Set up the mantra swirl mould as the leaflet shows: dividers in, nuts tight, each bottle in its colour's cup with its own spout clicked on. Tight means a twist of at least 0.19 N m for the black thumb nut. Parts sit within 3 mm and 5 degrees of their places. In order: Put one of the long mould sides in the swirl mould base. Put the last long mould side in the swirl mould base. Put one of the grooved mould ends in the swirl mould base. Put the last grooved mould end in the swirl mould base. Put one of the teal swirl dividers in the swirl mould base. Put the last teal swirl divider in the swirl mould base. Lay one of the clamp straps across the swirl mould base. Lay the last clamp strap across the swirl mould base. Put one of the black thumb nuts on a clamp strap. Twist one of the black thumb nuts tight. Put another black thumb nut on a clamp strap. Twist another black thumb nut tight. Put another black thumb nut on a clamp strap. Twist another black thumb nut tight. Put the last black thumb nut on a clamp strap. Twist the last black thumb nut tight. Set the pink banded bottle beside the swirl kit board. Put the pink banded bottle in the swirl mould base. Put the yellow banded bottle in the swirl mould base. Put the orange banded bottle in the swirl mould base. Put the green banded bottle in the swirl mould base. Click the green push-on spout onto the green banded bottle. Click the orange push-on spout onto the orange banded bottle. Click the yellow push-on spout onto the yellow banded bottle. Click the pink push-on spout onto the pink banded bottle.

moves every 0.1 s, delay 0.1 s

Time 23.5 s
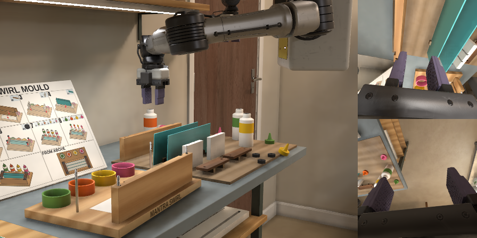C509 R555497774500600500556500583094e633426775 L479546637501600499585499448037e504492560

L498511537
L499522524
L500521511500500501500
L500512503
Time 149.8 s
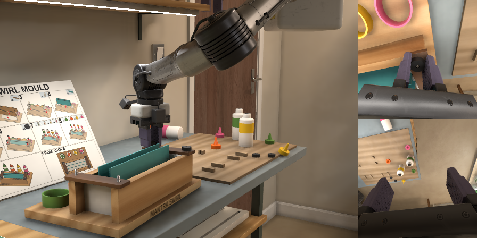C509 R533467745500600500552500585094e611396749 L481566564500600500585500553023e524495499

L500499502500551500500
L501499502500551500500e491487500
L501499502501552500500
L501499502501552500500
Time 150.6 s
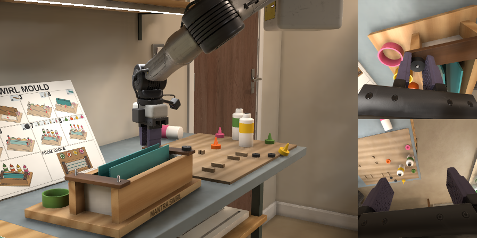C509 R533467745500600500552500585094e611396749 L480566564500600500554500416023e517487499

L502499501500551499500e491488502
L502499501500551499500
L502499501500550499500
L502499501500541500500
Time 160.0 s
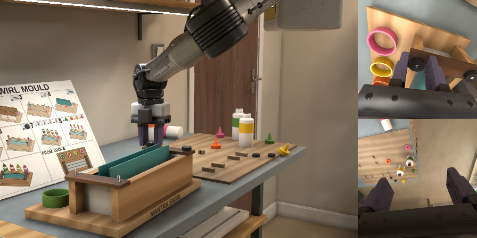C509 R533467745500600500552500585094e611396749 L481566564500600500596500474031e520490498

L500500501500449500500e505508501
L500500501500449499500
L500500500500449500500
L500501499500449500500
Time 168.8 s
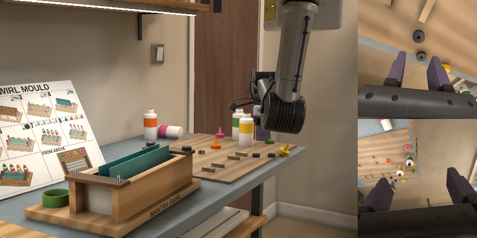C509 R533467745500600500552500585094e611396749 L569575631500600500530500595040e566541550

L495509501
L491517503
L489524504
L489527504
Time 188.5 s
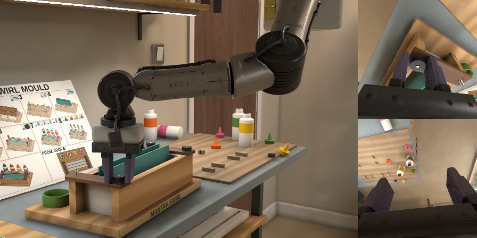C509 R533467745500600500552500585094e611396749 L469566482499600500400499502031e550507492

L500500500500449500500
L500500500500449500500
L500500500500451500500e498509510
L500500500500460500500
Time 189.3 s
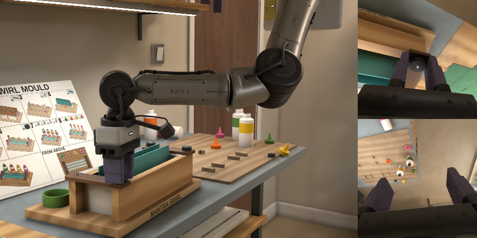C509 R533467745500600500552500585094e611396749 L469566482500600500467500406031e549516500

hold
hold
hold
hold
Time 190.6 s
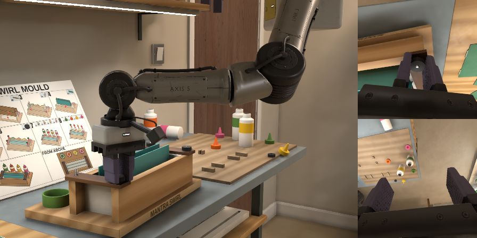C509 R533467745500600500552500585094e611396749 L469566482499600499419499442023e550512496

L500500501501551499500e500486487
L500500501501552499500
L500500501500552500500
L500500502500552500500
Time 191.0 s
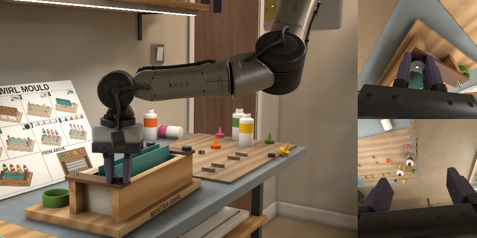C509 R533467745500600500552500585094e611396749 L469566482499600500401499516023e550507491

L501500502500552500500
L501500501500551500500
L501500501500551499500
L501500501500552499500
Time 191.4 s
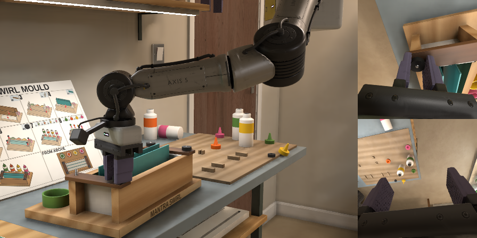C509 R533467745500600500552500585094e611396749 L469566482499600500442499581023e549503488

L501500501500552499500
L501500501500552499500
L501500501500551500500
L501500501500551500500
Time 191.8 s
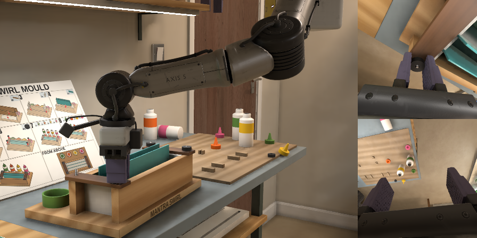C509 R533467745500600500552500585094e611396749 L469566482500600500517500599023e548499486

L501500501500552500500
L501500500500552500500
L501500500500551500500
L501500500500551500500
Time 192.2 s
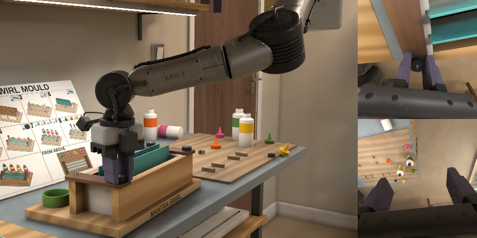C509 R533467745500600500552500585094e611396749 L469566482500600501582500558023e547496484

L501500500500551500500
L501500500500552500500
L501499500500552500500
L501499500500552500500
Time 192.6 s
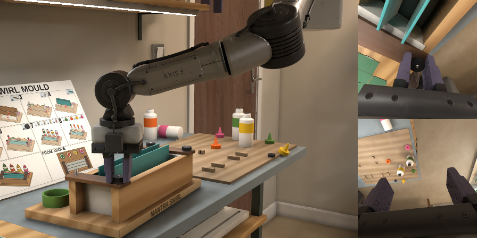C509 R533467745500600500552500585094e611396749 L469566482501600500599499483023e546494483

L500499500500552500500
L500499500500549500500
L500499500500540500500
L500499500500530500510
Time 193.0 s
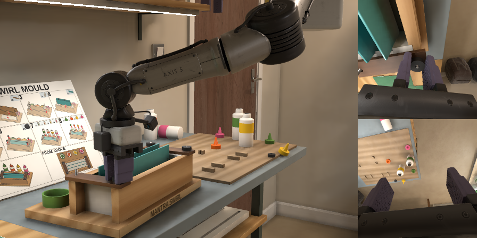C509 R533467745500600500552500585094e611396749 L469566482501600500561499421023e546492482

L500499500500516500508
L500499500500505500500
hold
hold
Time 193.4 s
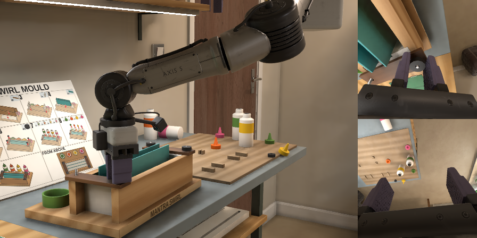C509 R533467745500600500552500585094e611396749 L469566482501600500543499410030e546491482

hold
L500500500500498500500
L500500500500489500500
L500501500500477500500
L500501500500464500500
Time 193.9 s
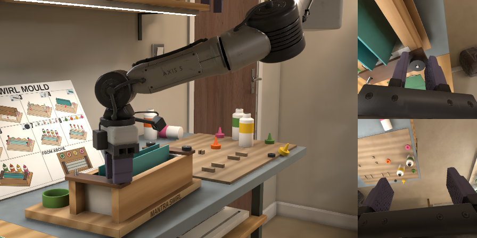C509 R533467745500600500552500585094e611396749 L469566482501600500546499411031e546491482

L500500500500454500500
L500500500500450500500
L500500501500449500500e501502501
L500500500500449500500
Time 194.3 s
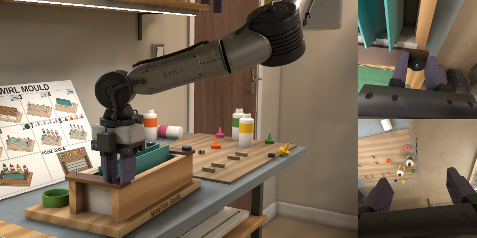C509 R533467745500600500552500585094e611396749 L469566482501600500592500460031e546493483

L500499499499449500500
L501500500500449500500
L500500501500449500500
L500500500500448500500
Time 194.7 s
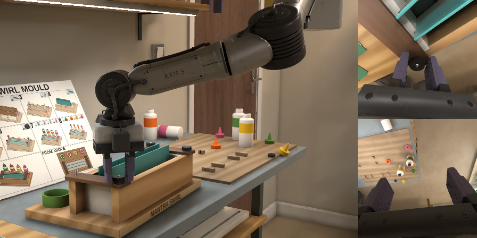C509 R533467745500600500552500585094e611396749 L469566482500600500593500536031e547495483

L499500500500449500500
L500501500500449500500
L500500500500449500500
L500500501500449500500
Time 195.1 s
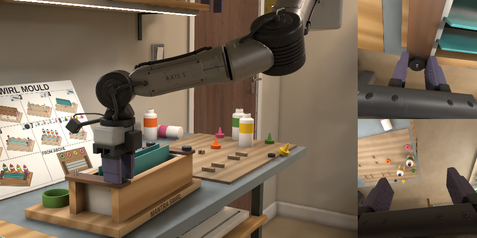C509 R533467745500600500552500585094e611396749 L469566482500600500541500591031e548498485

L500500500500449500500
L500500500500449500500
L500500500500449500500
L500501501500449500500
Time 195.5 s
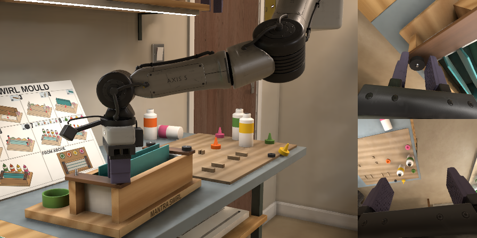C509 R533467745500600500552500585094e611396749 L469566482500600500465500594031e549501487

L500500500500449500500e501506504
L500500500500449500500
L500500499500449500500
L500500500500449500500
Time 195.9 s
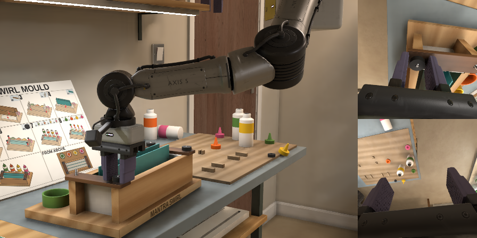C509 R533467745500600500552500585094e611396749 L469566482499600500409499542031e550504489

L500500500500450500500
L500500500500459500500
L500501500500471500483
L500500500500483500500
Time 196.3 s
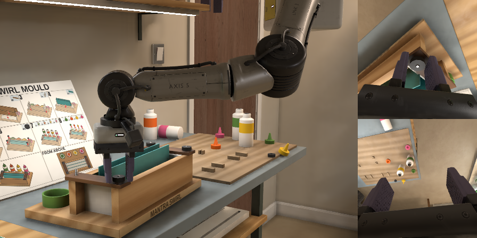C509 R533467745500600500552500585094e611396749 L469566482499600500404499472031e550509493

L500500500500493500500
hold
hold
hold
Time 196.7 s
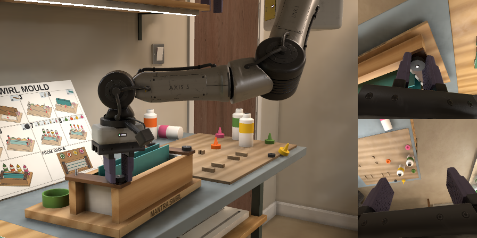C509 R533467745500600500552500585094e611396749 L469566482499600500410499457023e550510494

hold
L500500501500511500500
L500500501500524500500
L500500501500537500500
L500500501500547500500
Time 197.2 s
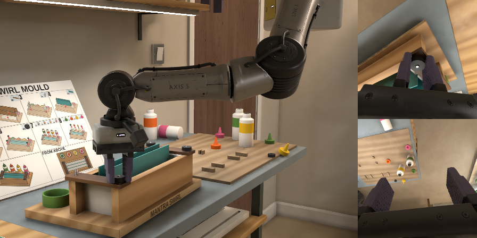C509 R533467745500600500552500585094e611396749 L469566482499600500404499473023e550509493

L500500501500552500500
L500500501500553500500
L500500501500552500500
L500500501500552500500
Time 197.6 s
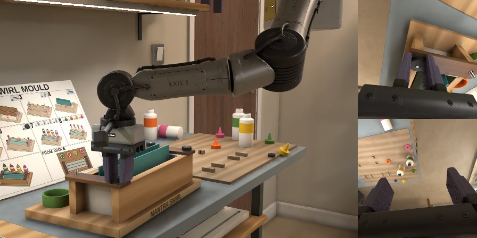C509 R533467745500600500552500585094e611396749 L469566482499600500411499546023e549505489

L500500501500552500500
L500500501500553500500
L500500501500553500500
L500500501500552500500
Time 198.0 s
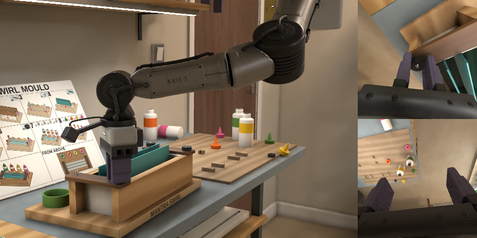C509 R533467745500600500552500585094e611396749 L469566482500600501471499596023e549501487

L500500501500552500500
L500500501500553500500
L500500501500553500500
L500500501500553500500
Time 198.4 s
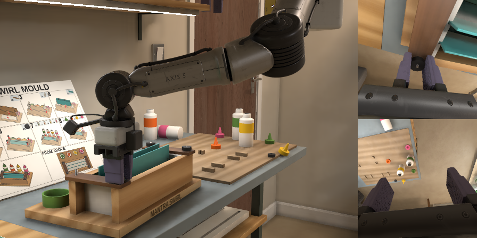C509 R533467745500600500552500585094e611396749 L469566482500600501548499588023e548498485

L501499501500553500500
L501499501500551500500
L501499501500542500500
L500499501500533500500
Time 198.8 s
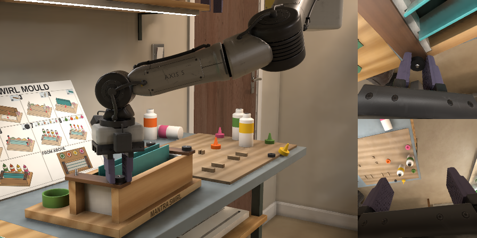C509 R533467745500600500552500585094e611396749 L469566482500600500596500528023e547495483

L501500500500526499500
L501500500500520499500
L501500500500511500500
hold
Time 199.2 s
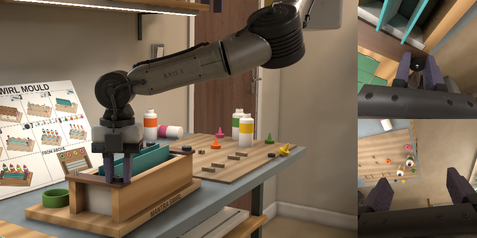C509 R533467745500600500552500585094e611396749 L469566483501600500599499489025e546494483

L500500499500501500500
hold
hold
L501500499500501500512
hold
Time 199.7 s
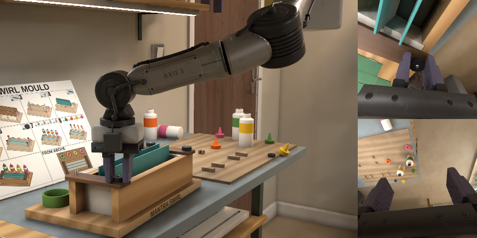C509 R533467745500600500552500585094e611396749 L469566483500600500599500486024e546494483

hold
L500500500
hold
hold
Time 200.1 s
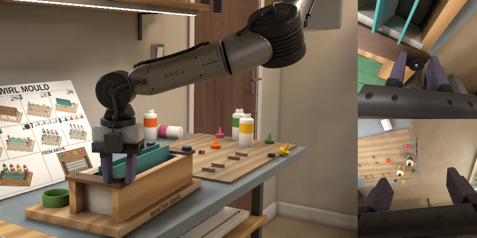C509 R533467745500600500552500585094e611396749 L469566482500600500599500485036e547493483

hold
L500495500
L501487501500500500503
L505474506
L511465514500499500500e512478484
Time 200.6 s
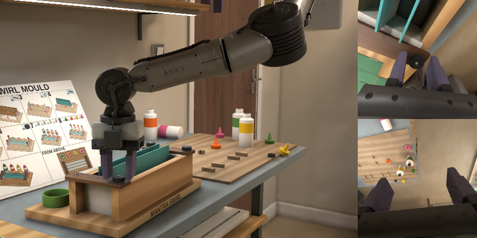C509 R533467745500600500552500585094e611396749 L469563483500600500599500485036e547492482

L518474524500497500500
L526490534501495499500
L533501545501494499500
L537504549500493500500
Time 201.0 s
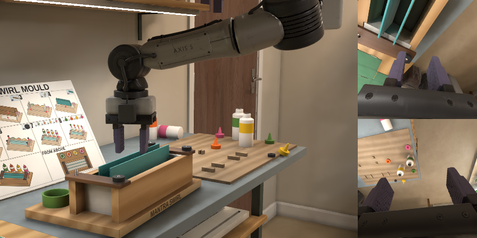C509 R533467745500600500552500585094e611396749 L477553493500600500599500489039e554485476

L539505552500493500500
L540505553501493500500
L539505553501494499500
L539505552501494499500
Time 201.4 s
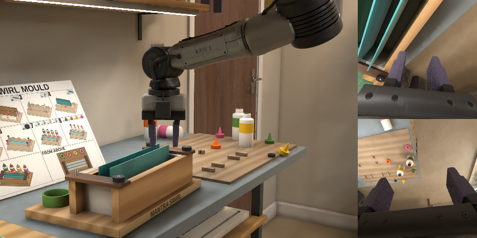C509 R533467745500600500552500585094e611396749 L493554515500600499600500499039e560484474

L539505553501493500500
L540505552500493500500
L539505552500494499500
L539505552500494499500
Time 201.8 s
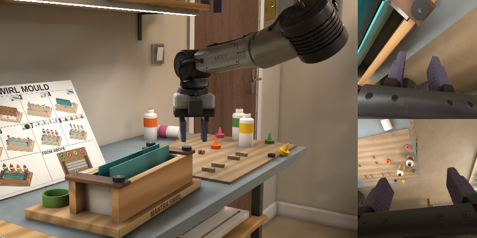C509 R533467745500600500552500585094e611396749 L511556537500600500600500509039e563492477

L539504552500494500500
L539504552500494500500
L538504552501494500500
L538504552501494500500
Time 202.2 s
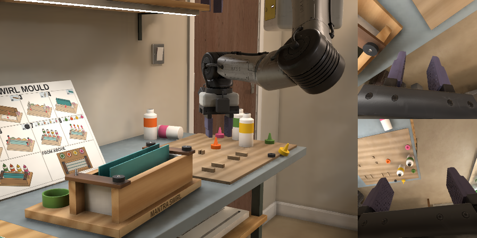C509 R533467745500600500552500585094e611396749 L528558560500600500598500519039e565508488

L539505551500493499500
L539505551500493499500
L539504552500494500500
L539504552500494500500
